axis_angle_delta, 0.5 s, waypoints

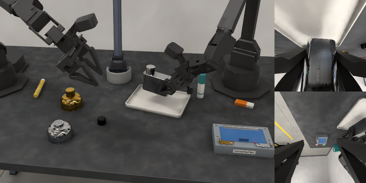R 380 -16 213, 4 67 -74, -100 6 0, 60. L 198 167 68, -34 -68 -65, 87 -49 5, 39. Camera 1107 123 602, -86 -4 -52, -4 100 -2

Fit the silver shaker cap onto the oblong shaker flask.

right position: 0.0 0.0 0.0; rotation: 0.89 -0.35 -0.28 0.1; gripper: 6.0
left position: -0.3 0.4 -2.9; rotation: -0.26 -0.12 0.96 0.6; gripper: 3.5
